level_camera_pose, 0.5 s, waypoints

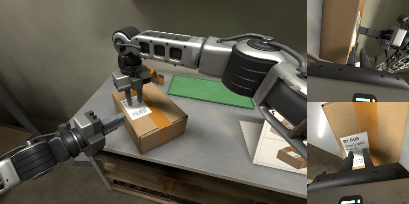R -68 326 381, 0 100 1, 86 0 50, 28. L -99 317 284, 69 17 70, 13 -98 11, 13. Base. Head -2 41. Camera 1273, 0 66 75, 100 0 0
R483581345500600501586500550028 L475579321569517570513402511013 B500500500 E500500

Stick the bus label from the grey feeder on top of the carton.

R484584344500600500586500550028
